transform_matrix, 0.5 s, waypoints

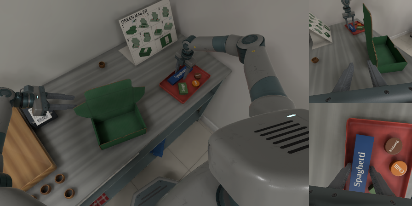R 675 -488 20, 1 0 -100, -98 -20 -1, 60. L 700 183 179, -12 -81 -57, -99 15 0, 44. Base. Camera 127 155 961, 41 -34 -85, -54 -84 7
right matrix: 0.202 -0.979 0.006 0.675 -0.979 -0.202 0.005 -0.488 -0.003 -0.007 -1.000 0.020; gripper: 0.060
left matrix: -0.087 -0.989 -0.123 0.700 -0.567 0.150 -0.810 0.183 0.819 -0.001 -0.573 0.179; gripper: 0.044
base: 0.000 0.000 0.000

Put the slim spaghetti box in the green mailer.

right matrix: 0.203 -0.979 0.006 0.675 -0.979 -0.203 0.001 -0.488 0.000 -0.006 -1.000 0.020; gripper: 0.052
left matrix: -0.086 -0.989 -0.124 0.700 -0.567 0.151 -0.810 0.183 0.819 0.000 -0.573 0.179
